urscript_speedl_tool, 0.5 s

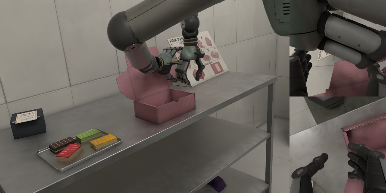R 175 289 1159, -3 100 2, -90 -1 -43, 45, tips 0 -32 145, 23 31 147, 0 31 146, -23 32 147. L 114 232 1225, 54 21 82, -11 98 -18, 126, tips 0 73 144, 23 -70 147, 0 -71 147, -23 -71 147. Base. Camera 1214, -3 29 96, 99 10 0

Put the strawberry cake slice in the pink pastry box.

speedl(in_tool([0.004, -0.104, -0.029, -0.01, -0.01, -0.02]), a=5) # right
rq_move(146) # right
set_thumb([0.000, -0.009, 0.000]) # right
set_index([0.000, 0.008, 0.000]) # right
set_middle([0.000, 0.008, 0.000]) # right
set_ring([0.000, 0.006, -0.001]) # right
speedl(in_tool([-0.010, 0.024, -0.111, 0.00, 0.00, 0.00]), a=5) # left
rq_move(39) # left
set_thumb([0.000, -0.021, -0.001]) # left
set_index([0.000, 0.021, 0.000]) # left
set_middle([0.000, 0.022, 0.000]) # left
set_ring([0.000, 0.022, 0.000]) # left
set_base([0.000, 0.000, 0.000])
